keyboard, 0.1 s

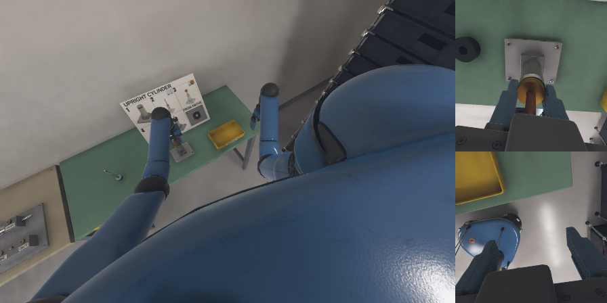R 180 722 528, 0 100 0, 86 0 51, 94. L -279 757 428, 0 100 0, 89 0 45, 36. Base. Camera 1750, 0 90 44, 100 0 0

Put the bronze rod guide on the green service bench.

L> r14 x35
